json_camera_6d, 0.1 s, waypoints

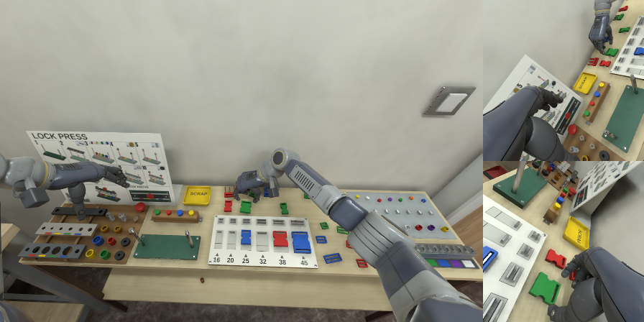R 18 142 775, 0 71 70, -99 -11 10, 31, tips 15 15 124, 16 78 125, 7 44 74, -10 40 66, -21 39 60. L -348 95 526, 0 71 70, -54 59 -60, 96, tips 15 12 123, 21 -106 124, 4 -106 125, -13 -107 122, -28 -104 102. Base. Camera 1481, 0 -71 -70
{"right": {"position": [0.018, 0.142, 0.775], "rotation": [-0.150, 0.694, -0.705, -0.989, -0.107, 0.104], "gripper": 0.031, "thumb": [0.015, 0.015, 0.124], "index": [0.016, 0.078, 0.125], "middle": [0.007, 0.044, 0.074], "ring": [-0.010, 0.040, 0.066], "little": [-0.021, 0.039, 0.060]}, "left": {"position": [-0.348, 0.095, 0.526], "rotation": [0.843, 0.375, -0.386, -0.538, 0.591, -0.601], "gripper": 0.096, "thumb": [0.015, 0.012, 0.123], "index": [0.021, -0.106, 0.124], "middle": [0.004, -0.106, 0.125], "ring": [-0.013, -0.107, 0.122], "little": [-0.028, -0.104, 0.102]}, "base": [0.000, 0.000, 0.000]}

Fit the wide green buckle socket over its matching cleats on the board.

{"right": {"position": [0.019, 0.154, 0.788], "rotation": [-0.137, 0.693, -0.708, -0.990, -0.100, 0.094], "gripper": 0.030, "thumb": [0.015, 0.016, 0.125], "index": [0.016, 0.078, 0.125], "middle": [0.007, 0.044, 0.073], "ring": [-0.010, 0.040, 0.066], "little": [-0.021, 0.039, 0.059]}, "left": {"position": [-0.347, 0.095, 0.526], "rotation": [0.843, 0.375, -0.386, -0.538, 0.591, -0.601], "gripper": 0.096, "thumb": [0.015, 0.012, 0.123], "index": [0.021, -0.106, 0.124], "middle": [0.004, -0.106, 0.125], "ring": [-0.013, -0.107, 0.122], "little": [-0.028, -0.104, 0.102]}, "base": [0.000, 0.000, 0.000]}
